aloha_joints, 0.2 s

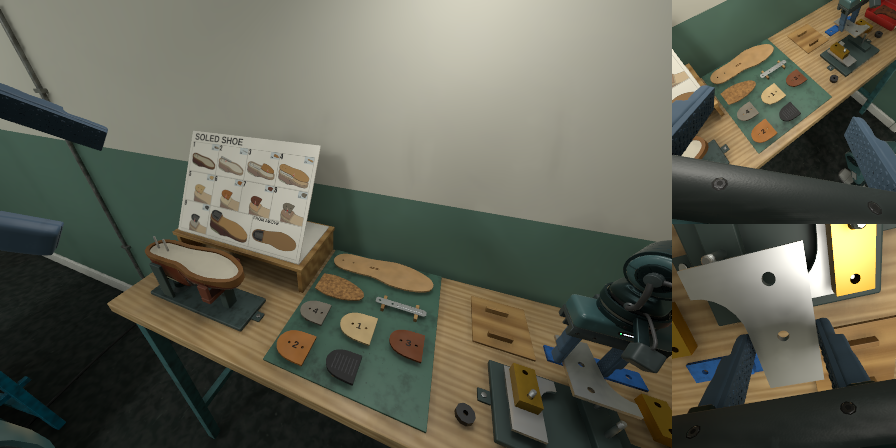R joints 77 66 -82 105 -97 87 -131, 440 -336 105, 2 -1 -100, 18 98 0, 52. L joints 42 80 33 134 -49 89 4, 244 237 466, 56 -61 -56, -82 -53 -23, 110. Torso joints 463. Base. Camera 116 18 532, 83 17 -53, 21 -98 0
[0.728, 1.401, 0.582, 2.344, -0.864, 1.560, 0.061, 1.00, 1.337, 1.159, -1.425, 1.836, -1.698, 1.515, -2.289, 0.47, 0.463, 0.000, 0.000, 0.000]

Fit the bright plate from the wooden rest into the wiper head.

[0.728, 1.399, 0.584, 2.344, -0.864, 1.563, 0.062, 1.00, 1.331, 1.189, -1.423, 1.868, -1.693, 1.515, -2.287, 0.38, 0.463, 0.000, 0.000, 0.000]
